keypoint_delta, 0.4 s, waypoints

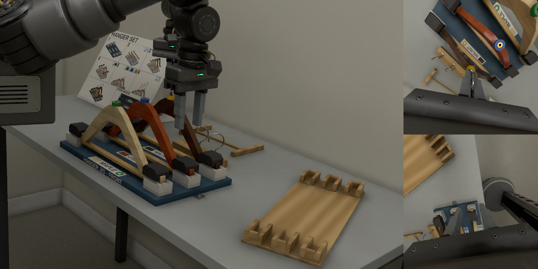R 0 316 1070, 0 100 0, -73 0 -68, 40. L -53 317 1421, 0 100 0, -96 0 28, 3. Base. Camera 1359, 3 30 95, 100 -9 0

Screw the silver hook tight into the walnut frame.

R500500500500500499499500500 L501500501509500506489500491 B500500500
